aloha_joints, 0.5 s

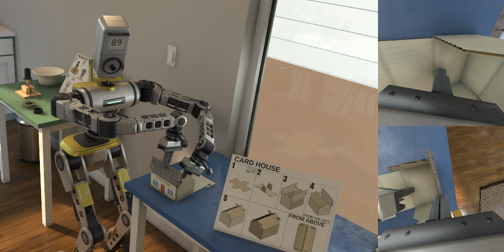R joints 92 -4 -89 72 -92 104 -108, 437 46 916, 1 -22 -97, 5 -97 22, 2. L joints 73 45 -90 87 -68 67 -157, 445 137 797, -18 -51 -84, -12 -84 53, 0. Torso joints 349. Base. Camera 1525 -984 1747, -63 67 -39, 69 72 11
[1.282, 0.788, -1.575, 1.516, -1.194, 1.170, -2.748, 0.00, 1.605, -0.072, -1.559, 1.248, -1.607, 1.808, -1.880, 0.02, 0.349, 0.000, 0.000, 0.000]

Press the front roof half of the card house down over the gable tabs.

[1.271, 0.780, -1.579, 1.508, -1.196, 1.161, -2.754, 0.00, 1.675, -0.338, -1.783, 0.941, -1.526, 1.885, -1.955, 0.00, 0.352, 0.000, 0.000, 0.000]
